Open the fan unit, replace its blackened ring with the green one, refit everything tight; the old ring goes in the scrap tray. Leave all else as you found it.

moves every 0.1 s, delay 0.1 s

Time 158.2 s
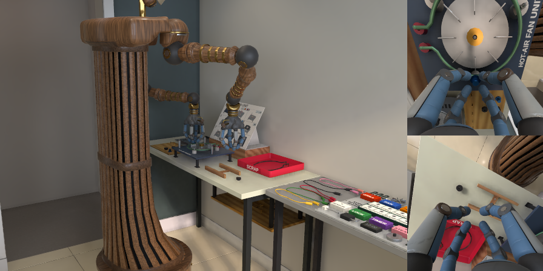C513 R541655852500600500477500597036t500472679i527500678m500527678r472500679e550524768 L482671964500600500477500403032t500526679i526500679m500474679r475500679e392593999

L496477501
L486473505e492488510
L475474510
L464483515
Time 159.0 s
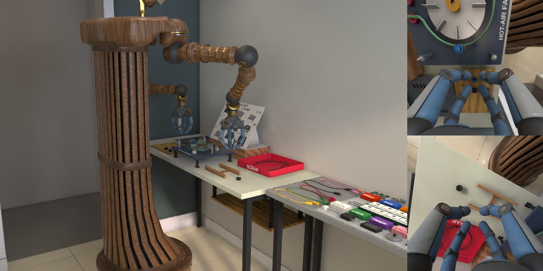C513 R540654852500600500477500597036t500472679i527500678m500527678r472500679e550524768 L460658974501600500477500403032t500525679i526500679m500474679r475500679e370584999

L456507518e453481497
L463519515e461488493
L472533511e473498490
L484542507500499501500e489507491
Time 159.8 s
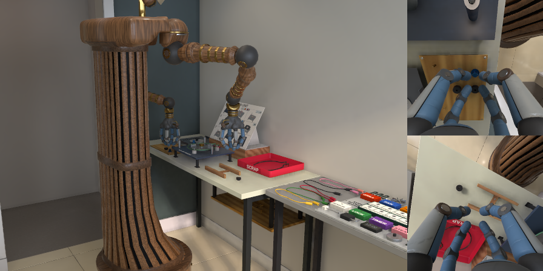C513 R541655852500600500477500597036t500472679i527500678m500527678r472500679e550524768 L440683982500600499478499402032t500525679i526500679m500474679r475500679e346581999

hold
hold
hold
hold
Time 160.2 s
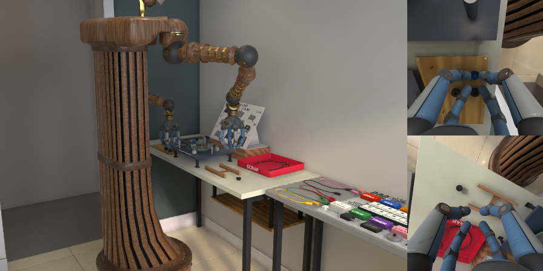C513 R540655852500600500477500597036t500472679i527500678m500527678r472500679e550524768 L439685982500600500478500402032t500525679i526500679m500474679r475500679e346582999

hold
L500500500
hold
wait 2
L500506500
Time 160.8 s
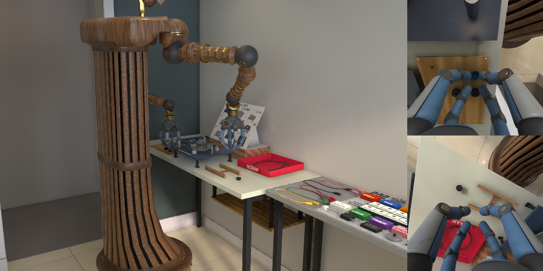C513 R540655852500600500477500597036t500472679i527500678m500527678r472500679e550524768 L440685982500600500478500402032t500525679i526500679m500474679r475500679e347582999

L500512500
L499514499
L499512499
L498508500
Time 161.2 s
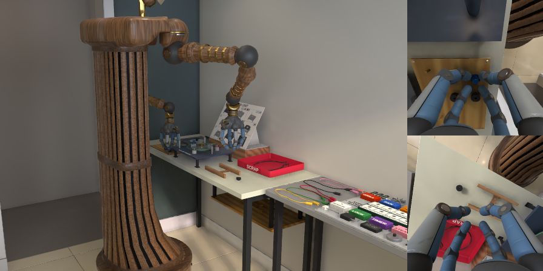C513 R541655852500600500477500597036t500472679i527500678m500527678r472500679e550524768 L440690982500600499478499402032t500525679i526500679m500474679r475500679e347584999

L499504500
L499502500
L499502500
hold
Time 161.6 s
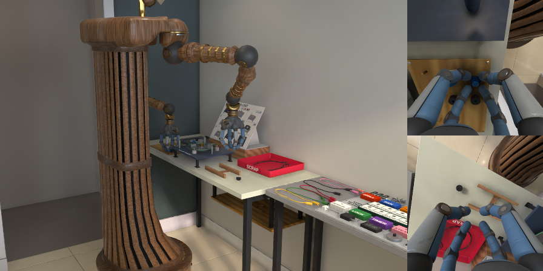C513 R540655852500600500477500597036t500472679i527500678m500527678r472500679e550524768 L440692982500600500478499402032t500525679i526500679m500474679r475500679e348585999

hold
Lt500497500i497500500m500503500r503500500
Lt500495500i495500500m500505500r505500500
Lt500495500m500505500r505500500
Lt500495500i495500500m500506500r506500500
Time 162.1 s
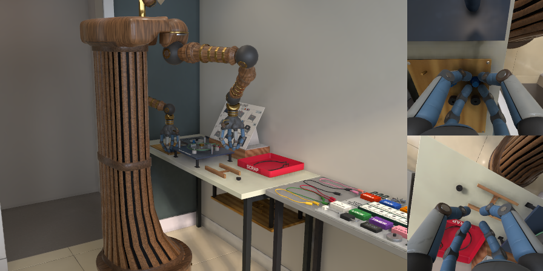C513 R540655852500600500477500597036t500472679i527500678m500527678r472500679e550524768 L440693982500600500478500402027t500523679i524500679m500476679r476500679e348585999

Lt500495500i495500500m500506500r506500500
Lt500495500i495500500m500506500r506500500
Lt500494500i494500500m500506500r506500500
Lt500496499i494500499m500506499r506500499
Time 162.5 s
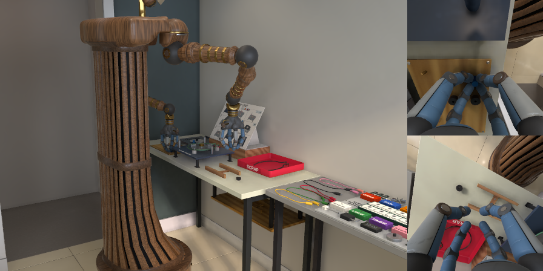C513 R540655852500600500477500597036t500472679i527500678m500527678r472500679e550524768 L440692982500600500478500402014t500517679i518500679m500483680r483500680e348585999

Lt500500499i499500499m500502499
Lt500495497i494500496m500507496r506500496
Lt500492496i490500494m500511494r510500494
Lt500489494i486500492m500514492r512500492
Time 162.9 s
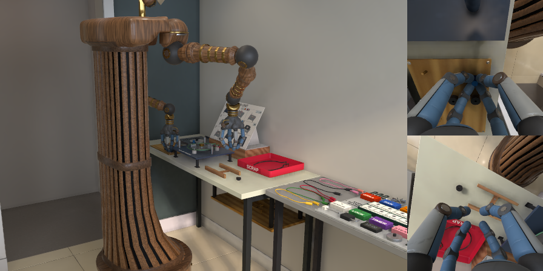C513 R540655852500600500477500597036t500472679i527500678m500527678r472500679e550524768 L440692982500600500478500402012t500516679i517500679m500485680r486500679e348585999

Lt500490495m500513493r512500493
L499500499i487500493
hold
hold
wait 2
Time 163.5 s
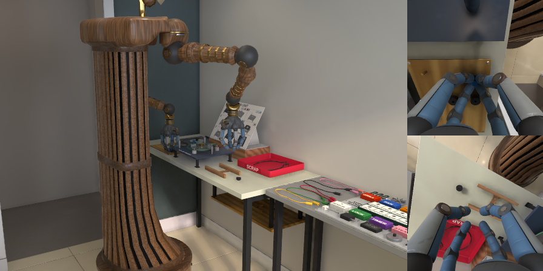C513 R540655852500600500477500597036t500472679i527500678m500527678r472500679e550524768 L440692982500600500478500402010t500515679i517500679m500485679r486500679e348585999

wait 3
L499488500
L499475500
L499462500e496484510
L499453499e497481512
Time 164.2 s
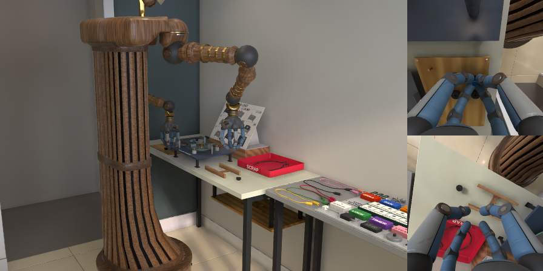C513 R541655852500600500477500597036t500472679i527500678m500527678r472500679e550524768 L440687982500600500478500402010t500515679i517500679m500485679r486500679e346583999

L502450496e501483511
L506452490e507489510
L515461478e522502509
L523474467
